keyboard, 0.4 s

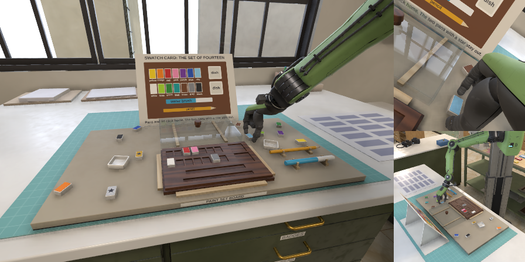R 187 299 591, -9 100 2, -25 -4 97, 25, tips 15 19 125, 15 74 126, 7 43 74, -10 40 66. Camera 337, 1 44 90, 100 -1 0

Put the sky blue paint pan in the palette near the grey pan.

> x10 thumb 0 6 0 index 0 -6 0
